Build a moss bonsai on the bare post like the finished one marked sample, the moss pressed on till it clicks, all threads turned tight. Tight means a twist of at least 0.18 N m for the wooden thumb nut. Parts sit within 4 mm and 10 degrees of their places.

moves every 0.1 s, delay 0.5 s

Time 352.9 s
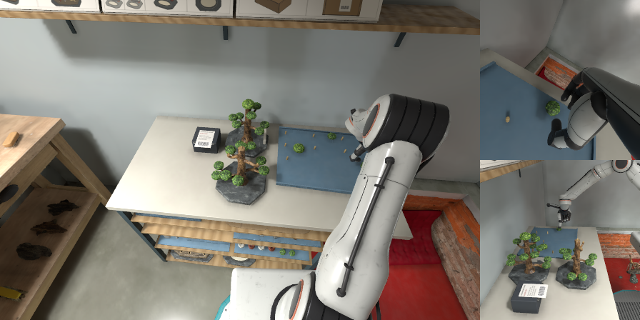C549 R638684406501599513599500489030t523531657i523602658m509562606r486557594l470556584e569562319

R501513500
R500508499
R499505499
hold
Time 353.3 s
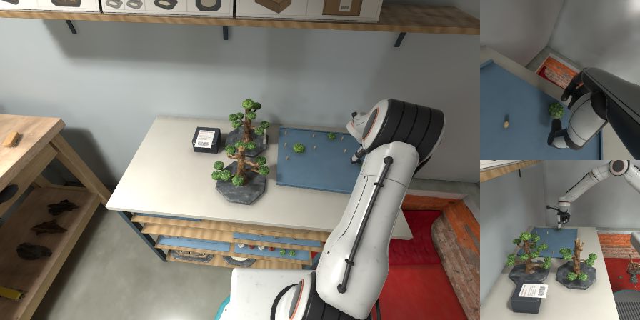C549 R642692407501599512599501489030t523531657i523602658m509562606r486557594l470556584e572568323

hold
Rt501502499i500497499
Rt501505499i500494499
hold
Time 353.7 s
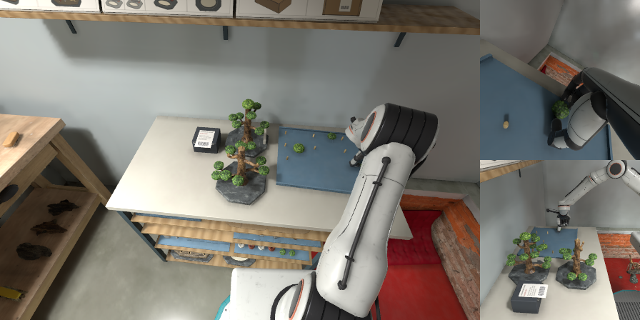C549 R643696408501599513599500489030t523531656i523602658m509562606r486557594l470556584e573570324

Ri501495500
Rt500501500i500499500
Rt500503499i500498499m500500498r500500499l501500499
Rt500504499i500497499m500499495r500500496l501500496
hold
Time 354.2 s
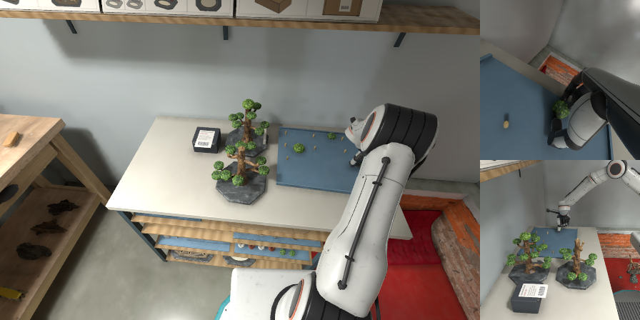C549 R643696408501599513599500489025t523534655i524599656m509562606r486557594l470556584e573570324

Rm500500495r500500496l501501496
Rm500500495r500500496l501501496
hold
R499499498t501504499i501496499m500500496r500501496l500501497
R495488497t501507498i501493498m500500496r500501496l500501497
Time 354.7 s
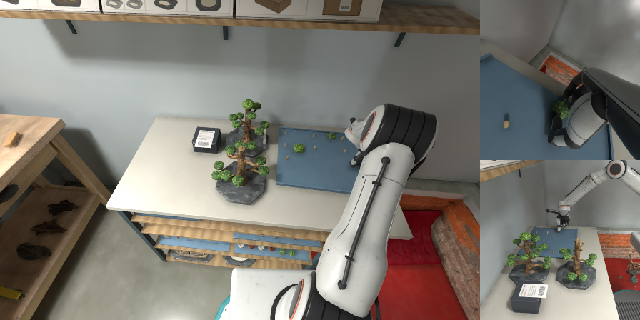C549 R643696408501599513599500489023t523536654i524597656m509561603r486557591l470556582e573570324

R488475496500499500500m501500496r500501496l500501497
R470468493500495500500t501508498i501493498m501501496r500501497l500501497
R453473487499493500500m500501497r500501497
R443476484500492500500m500501497r499502498l500501498
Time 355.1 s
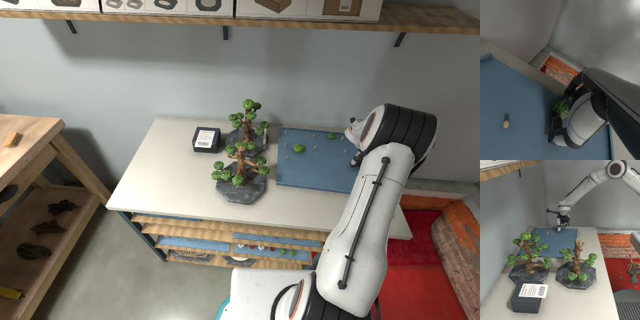C549 R643696408501599513599500489022t523536654i524597656m509561597r486557587l470557578e573570324

R440478483500492501500m500502498r499502498
R439479483499491501500
R438479483499491501500t500507498m500501499r500502499
R438479483499491501500
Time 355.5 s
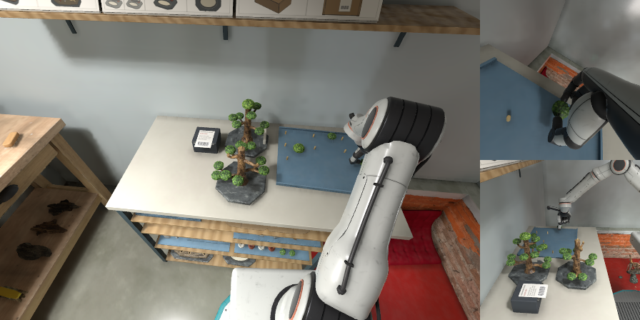C549 R634687405501599513600500494022t524537654i524596656m510562592r486558582l469558574e565559317

R438479483499491502500
R439479483499491502500
R439479483498491502500
R439479483498491502500
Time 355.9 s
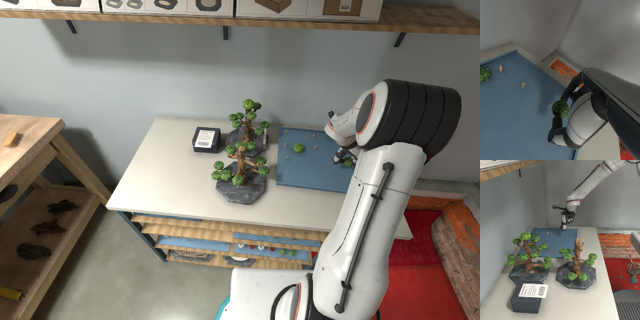C549 R608677398500599514600499506023t524537654i524597656m509564589r486560580l469559572e553546305

R440479483499491502500
R440480483499491502500
R439479483499491502500
R441480484499491502500
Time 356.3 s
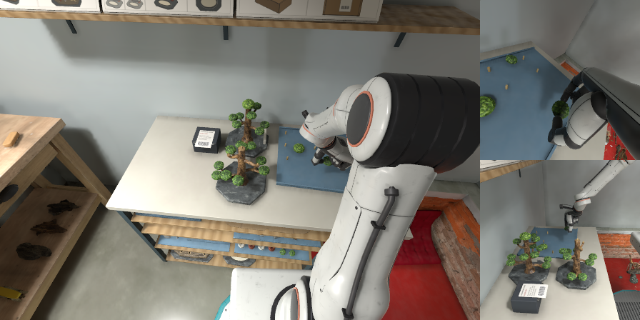C549 R582668390499599514598498519022t524537654i524597656m509564589r486561580l469559572e543538291

R443481485498491502500
R445482485498492502500
R448482486499492502500
R457485488499493502500
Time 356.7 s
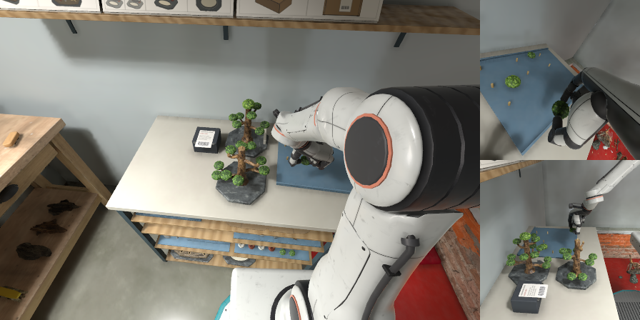C549 R552658382497599513594498533022t524537654i524597656m509564589r486561580l469559572e538534276

R469489491498495502500
R483494495
hold
hold
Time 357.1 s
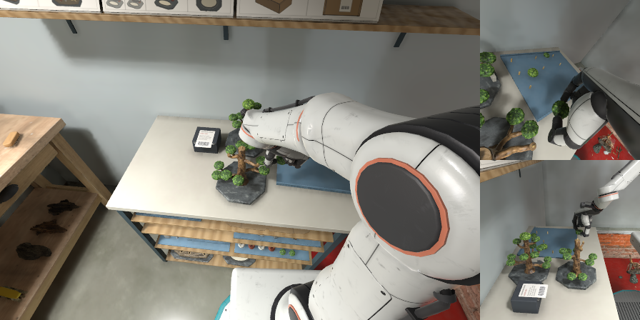C549 R531651376496599513590498543022t524537654i524596656m509564589r486561580l469559572e537532268

hold
hold
hold
R501500500
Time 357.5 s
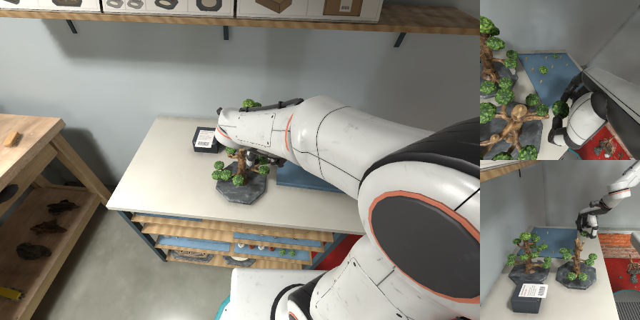C549 R520647373495599511588499548022t524537654i524596656m509564589r486561580l469559572e537532266

R502500500
hold
hold
hold
